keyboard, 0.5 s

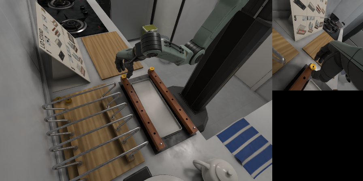R -10 522 523, 0 100 0, -61 0 79, 38, tips 19 28 148, 31 85 149, 8 85 150, -13 48 79. Base. Camera 620, 7 79 61, 100 -9 0

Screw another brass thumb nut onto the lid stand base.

> d34 r23 q17
